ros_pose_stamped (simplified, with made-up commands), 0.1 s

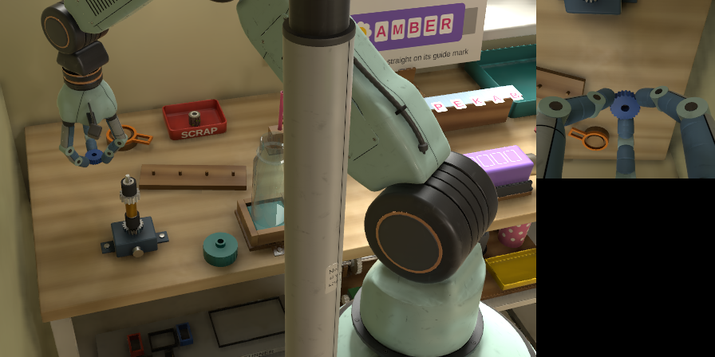R 534 196 119, 1 0 -100, 71 71 1, 24, tips 0 -21 146, 17 10 146, -17 10 146. Base. Camera -378 503 889, 60 -45 -66, -56 -83 5
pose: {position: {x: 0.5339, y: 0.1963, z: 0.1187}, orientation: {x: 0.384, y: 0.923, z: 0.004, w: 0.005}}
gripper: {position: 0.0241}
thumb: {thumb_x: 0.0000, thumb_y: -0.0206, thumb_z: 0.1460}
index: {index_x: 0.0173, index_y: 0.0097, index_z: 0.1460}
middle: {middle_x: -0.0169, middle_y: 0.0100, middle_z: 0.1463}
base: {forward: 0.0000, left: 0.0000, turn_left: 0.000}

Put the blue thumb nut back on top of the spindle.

pose: {position: {x: 0.5063, y: 0.2035, z: 0.1507}, orientation: {x: 0.310, y: 0.951, z: 0.003, w: 0.000}}
gripper: {position: 0.0090}
thumb: {thumb_x: 0.0000, thumb_y: -0.0127, thumb_z: 0.1428}
index: {index_x: 0.0070, index_y: 0.0044, index_z: 0.1408}
middle: {middle_x: -0.0063, middle_y: 0.0044, middle_z: 0.1413}
base: {forward: 0.0000, left: -0.0001, turn_left: 0.000}
